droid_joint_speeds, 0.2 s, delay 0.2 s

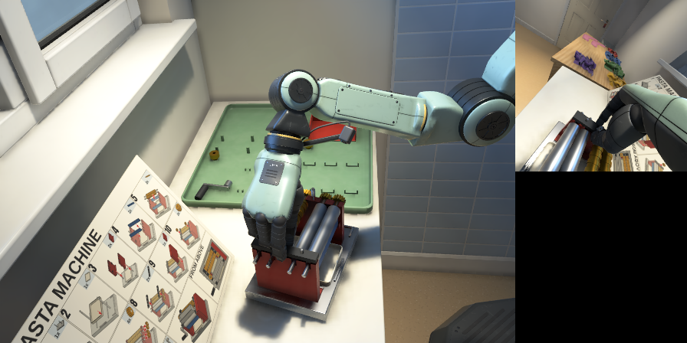R joints -62 31 81 33 -89 -53, 266 610 144, -2 5 -100, -51 86 5, 4, tips 21 39 149, 22 70 151, 8 54 76, -13 52 67. Torso joints 689. Base. Camera -212 913 720, 70 -40 -59, -56 -82 -11

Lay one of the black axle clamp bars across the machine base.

[0.00, 0.00, -0.04, 0.00, 0.03, -0.02, 1.00, 0.000, 0.000, 0.000, 0.000, 0.000, 0.000, 0.000, 0.000, 0.000, 0.000, 0.000, 0.000, 0.000, 0.000, 0.000, 0.00]
